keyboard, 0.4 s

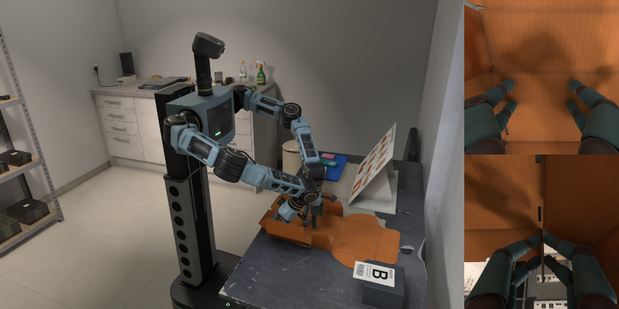R 113 799 1080, -50 83 25, -47 -2 -89, 2, tips 18 -8 130, 19 10 131, -19 10 131, -19 -8 129. L 280 839 1168, 0 100 0, -48 0 -88, 79, tips 19 47 131, 19 -48 131, -19 -47 131, -19 48 131. Base. Camera 856, -3 41 91, 100 7 0

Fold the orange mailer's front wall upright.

R> z83 thumb 0 -45 0 index 0 43 1 middle 0 43 0 ring 0 -46 2 L> x2 thumb -1 0 0
